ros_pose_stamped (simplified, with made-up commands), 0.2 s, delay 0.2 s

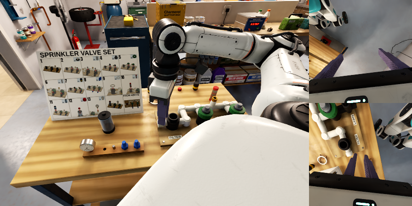R 306 -327 137, 0 0 -100, -37 93 0, 25. L 346 440 338, 0 0 -100, 0 100 0, 128. Base. Head -50 42. Camera 124 -64 489, 48 -57 -67, -77 -64 0
right_pose: {position: {x: 0.3056, y: -0.3270, z: 0.1369}, orientation: {x: 0.186, y: -0.983, z: -0.001, w: 0.000}}
right_gripper: {position: 0.0254}
left_pose: {position: {x: 0.3455, y: 0.4399, z: 0.3381}, orientation: {x: 0.000, y: 1.000, z: 0.001, w: 0.000}}
left_gripper: {position: 0.1280}
base: {forward: 0.0000, left: 0.0000, turn_left: 0.000}
head: {pan: -0.874, tilt: 0.731}

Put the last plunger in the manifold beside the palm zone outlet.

right_pose: {position: {x: 0.3643, y: -0.2544, z: 0.1169}, orientation: {x: 0.271, y: -0.962, z: -0.004, w: -0.003}}
left_pose: {position: {x: 0.3455, y: 0.4400, z: 0.3380}, orientation: {x: 0.000, y: 1.000, z: 0.000, w: 0.000}}
head: {pan: -0.872, tilt: 0.732}
